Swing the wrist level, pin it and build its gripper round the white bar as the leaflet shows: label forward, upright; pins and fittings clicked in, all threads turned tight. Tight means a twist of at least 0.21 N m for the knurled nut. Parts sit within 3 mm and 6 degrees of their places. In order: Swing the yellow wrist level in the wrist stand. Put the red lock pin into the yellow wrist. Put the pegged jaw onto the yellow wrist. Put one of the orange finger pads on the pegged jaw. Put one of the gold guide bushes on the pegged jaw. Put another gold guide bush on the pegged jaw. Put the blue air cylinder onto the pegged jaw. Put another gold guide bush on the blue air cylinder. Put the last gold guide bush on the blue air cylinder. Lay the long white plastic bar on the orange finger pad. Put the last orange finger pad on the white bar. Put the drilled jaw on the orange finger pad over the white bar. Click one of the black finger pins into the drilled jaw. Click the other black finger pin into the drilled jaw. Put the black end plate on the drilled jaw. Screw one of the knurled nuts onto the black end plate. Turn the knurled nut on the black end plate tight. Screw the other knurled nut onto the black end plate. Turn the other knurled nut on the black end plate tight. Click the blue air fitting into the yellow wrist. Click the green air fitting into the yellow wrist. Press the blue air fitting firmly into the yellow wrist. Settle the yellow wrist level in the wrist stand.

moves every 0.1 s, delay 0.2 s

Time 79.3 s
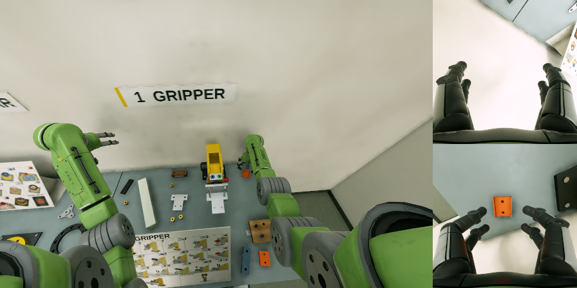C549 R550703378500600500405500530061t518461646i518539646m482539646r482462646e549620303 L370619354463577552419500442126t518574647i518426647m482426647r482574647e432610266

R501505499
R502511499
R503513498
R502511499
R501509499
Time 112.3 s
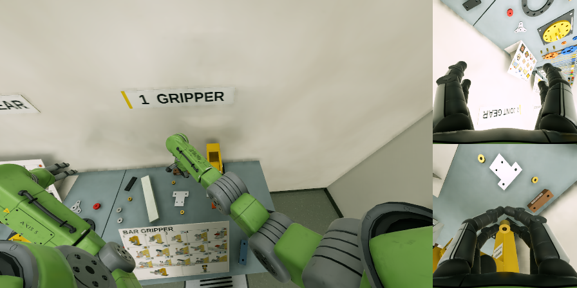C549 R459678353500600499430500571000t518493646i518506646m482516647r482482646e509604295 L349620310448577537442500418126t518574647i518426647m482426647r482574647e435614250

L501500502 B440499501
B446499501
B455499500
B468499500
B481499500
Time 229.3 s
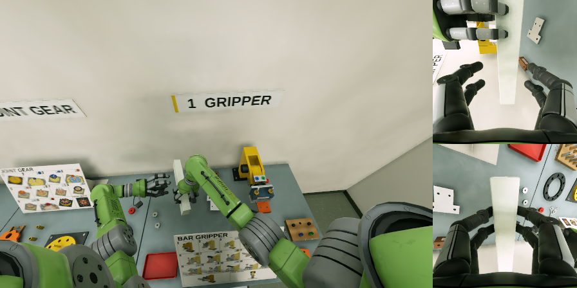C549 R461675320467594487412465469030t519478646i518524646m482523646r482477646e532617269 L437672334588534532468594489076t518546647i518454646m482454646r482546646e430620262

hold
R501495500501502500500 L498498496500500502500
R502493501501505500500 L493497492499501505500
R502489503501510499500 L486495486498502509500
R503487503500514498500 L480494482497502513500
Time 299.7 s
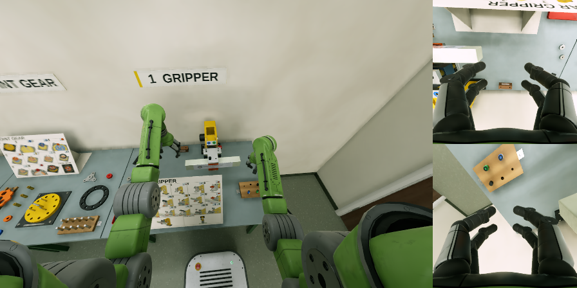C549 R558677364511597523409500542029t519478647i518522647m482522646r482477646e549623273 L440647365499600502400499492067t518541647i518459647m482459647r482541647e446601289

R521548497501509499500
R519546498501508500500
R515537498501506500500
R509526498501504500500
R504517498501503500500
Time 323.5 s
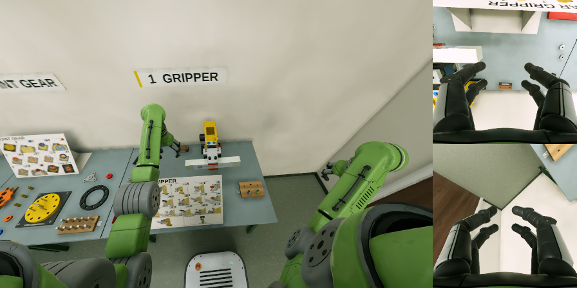C549 R622635324524594524429500571024t519480647i518520647m482520647r482480646e558611260 L439647366499600502400499492067t518541647i518459647m482459647r482541647e445601289

B533536499
B539542499
B543546499
B545548500
R501500498 B546549500
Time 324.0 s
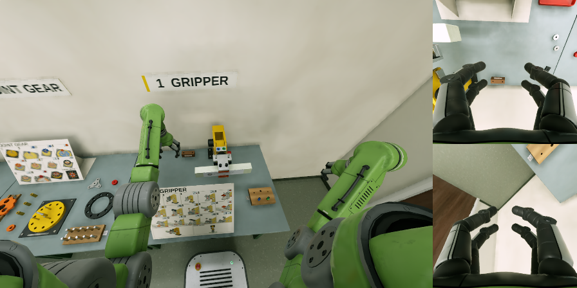C549 R622635324524594524429500571024t519480647i518520647m482520647r482480646e558611260 L439647366499600502400499492067t518541647i518459647m482459647r482541647e445602290

B546548499
B544546499
B540542500
B535537500
B528530499
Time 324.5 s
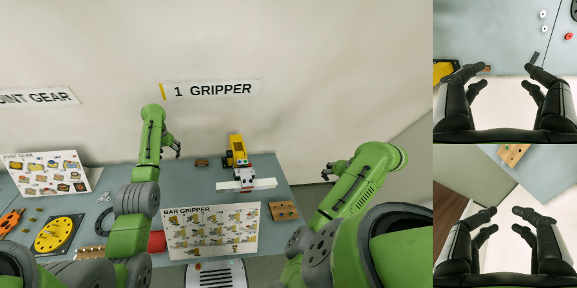C549 R623635323524594524429500571024t519480647i518520647m482520647r482480646e559611259 L440647365499600502400499492067t518541647i518459647m482459647r482541647e446601289

B521523499
B514515500
hold
hold
hold
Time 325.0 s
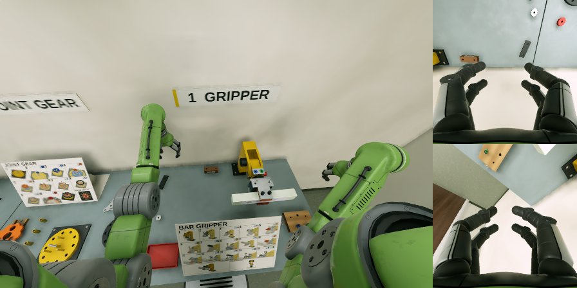C549 R623635323525594524429500571024t519480647i518520647m482520647r482480646e561611258 L440647365500600502400500492067t518541647i518459647m482459647r482541647e448601287

R502502499 L502500498 B500501500
R499508500e501508501 L499509500e499508502
R496516501e500517501 L496518502e500517502
R496522501e500523500 L496525501e500523501
R499525500e499524500 L499526499e500524500
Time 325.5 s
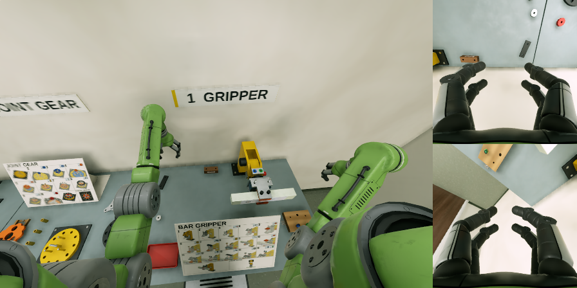C549 R622636324524594524429500571024t519480647i518520647m482520647r482480646e558611260 L439647366499600502400499492067t518541647i518459647m482459647r482541647e445602290

R501525498e500524500 L502524497e500524499
R501522497e500523500 L502520497e500523500
R501516497e501520502 L501515498e500520502
R500508499e502512502 L499508499
R499501500
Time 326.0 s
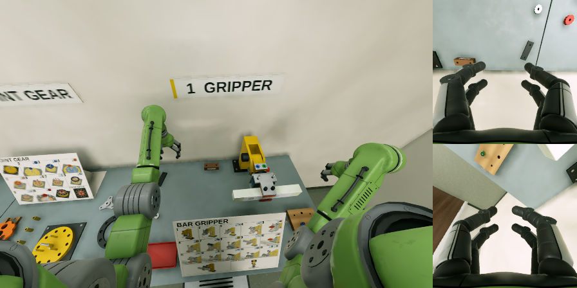C549 R622637323524594524429500571024t519480647i518520647m482520647r482480646e559612259 L440648365499600502400499492067t518541647i518459647m482459647r482541647e446602289

hold
hold
hold
L497505499500501500500t500498500i500502500m500502500r500498500
L492513499500502500500t500493500i500507500m500507500r500495500
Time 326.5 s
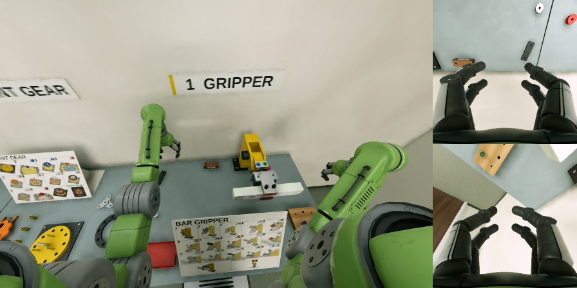C549 R623635324524594524429500571024t519480647i518520647m482520647r482480646e559611259 L439647365499600502400499492067t518541647i518459647m482459647r482541647e446602289

L485525500500504500500i500510500m500510500
L480534500500505500500t500495500i500505500m500505500r500495500
L476540500500506500500t500495500i500505500m500505500r500495500
L474543500500507500500t500498500i500502500m500502500r500498500
L473544500500507500500t500493498i500511498m500511498r500490498
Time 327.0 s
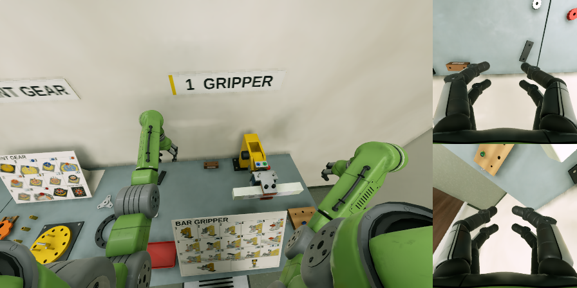C549 R623635324524594524429500571024t519480647i518520647m482520647r482480646e559611259 L434657366499600501400499497052t518535647i518466647m482466647r482536647e444607289

L474544499500507500500t500499500i500501500m500501500r500497500
L474544500501507500500
L474544500501507500500
L474543500501507500500r500501500
L476540500501507501500
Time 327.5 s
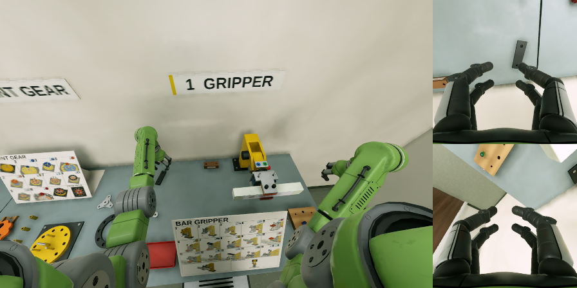C549 R623635324524594524429500571024t519480647i518520647m482520647r482480646e559611259 L420680366500600500401500510044t518530647i518471647m482471647r482530647e438615291

L482532500501505501500
L489523499501503501500
L494514499
L498509499501501500500
hold
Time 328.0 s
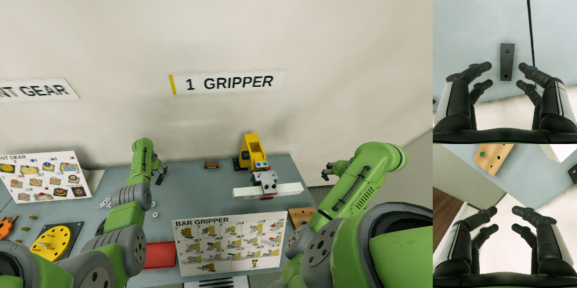C549 R623635323524594524429500571024t519480647i518520647m482520647r482480646e559611259 L410699367500600499402501520046t518531647i518469647m482469647r482531647e432618295

L500501499
hold
hold
hold
hold
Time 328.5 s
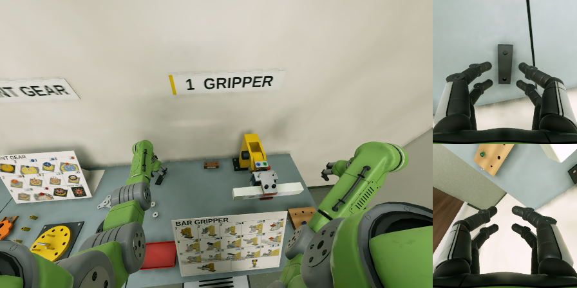C549 R623635323524594524429500571024t519480647i518520647m482520647r482480646e559611259 L409702367500600500402500521046t518531647i518469647m482469647r482531647e432618296

hold
L501499500
hold
L501499500
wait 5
L500504499
L500510499500500501500
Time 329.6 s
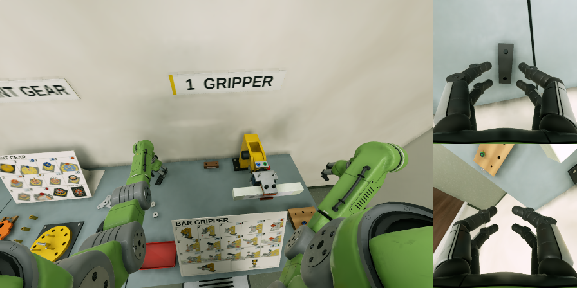C549 R623635323524594524429500571024t519480647i518520647m482520647r482480646e559611259 L410702367500600500402500521046t518531647i518469647m482469647r482531647e432618296

L499515499
L499517499
L500517499
L500514499
L500509499
